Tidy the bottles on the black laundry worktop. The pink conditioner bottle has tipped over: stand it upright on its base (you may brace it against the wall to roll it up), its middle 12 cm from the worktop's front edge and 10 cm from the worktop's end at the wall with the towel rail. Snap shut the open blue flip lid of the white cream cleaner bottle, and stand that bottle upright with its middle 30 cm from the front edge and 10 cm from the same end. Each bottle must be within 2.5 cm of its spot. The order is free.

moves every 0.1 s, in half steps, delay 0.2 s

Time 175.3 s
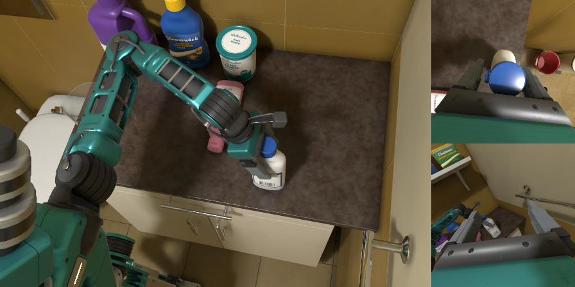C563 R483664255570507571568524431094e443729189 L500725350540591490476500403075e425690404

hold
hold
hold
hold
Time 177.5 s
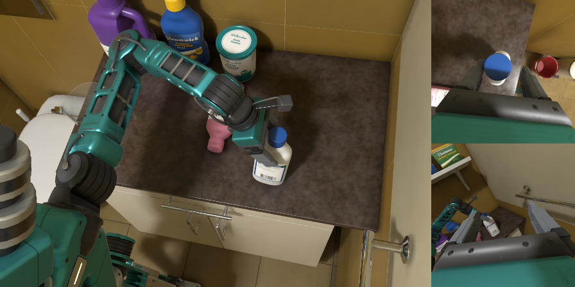C563 R483664255570507571568524431094e443729189 L503716353542591492481500402075e427689403

L485522501494506476500
L490530498494506479500
L499534498495504480500
L505538497496504484500
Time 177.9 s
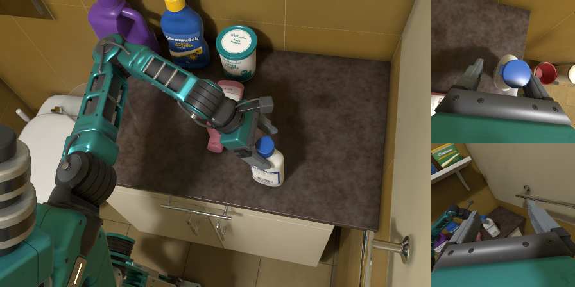C563 R483664255570507571568524431094e443729189 L500720353555583488478500402076e415693405

L507538496498504487500
L510538497496502488500
L510532497497500490500e490508498
L508524498498500492500
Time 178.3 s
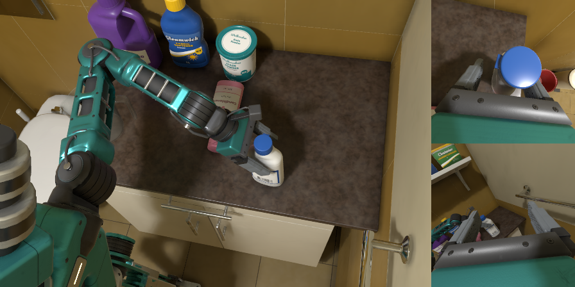C563 R483664255570507571568524431094e443729189 L501728353564575483475500403076e406695405

L504514498
hold
hold
hold
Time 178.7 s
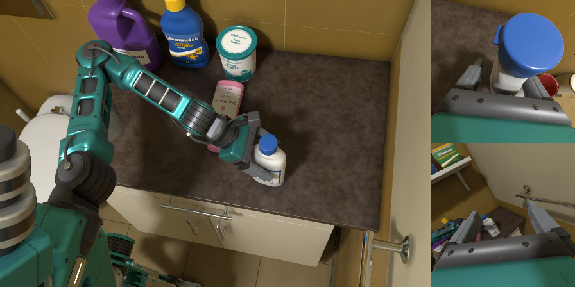C563 R483664255570507571568524431094e442729189 L503733352569571482474500403076e405696404

hold
hold
hold
hold
